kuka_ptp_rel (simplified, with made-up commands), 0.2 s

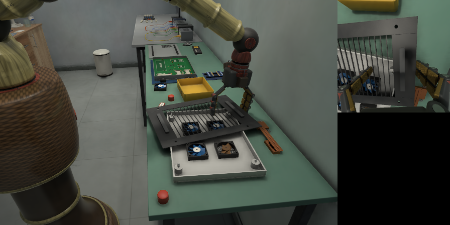R joints 25 63 15 46 -1 62 78, 728 -328 23, -10 3 -99, 97 -22 -11, 126. Torso joints 311. Camera 164 -875 493, 41 75 -52, 87 -49 -3

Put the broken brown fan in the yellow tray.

PTP_REL {A1 0.13, A2 -2.72, A3 0.38, A4 1.71, A5 0.07, A6 -0.32, A7 -0.16}
GRIP(85.9)
